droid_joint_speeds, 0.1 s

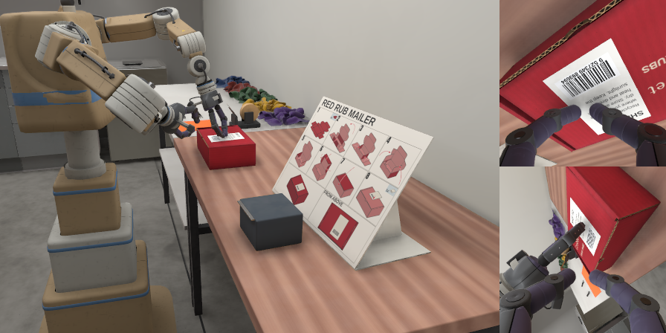R joints 65 56 -114 140 21 -36 -107, 349 -89 150, 59 70 -40, -50 -7 -86, 14, tips 0 -16 146, 0 14 147. L joints 100 -8 -111 77 -59 -3 56, 456 -21 94, 30 -17 -94, 50 87 0, 8, tips 0 15 144, 0 -9 143. Torso joints 541. Base. Camera 199 -1402 502, 23 91 -35, 97 -24 0

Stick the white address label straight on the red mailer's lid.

[0.02, 0.01, 0.00, 0.00, -0.03, 0.01, 0.03, 0.89, 0.000, 0.000, 0.000, 0.000, 0.000, 0.000, -0.05, -0.01, -0.03, -0.03, 0.03, -0.02, -0.02, 0.78, 0.000, 0.000, 0.000, 0.000, 0.000, 0.000, 0.000, 0.000, 0.000, 0.00]
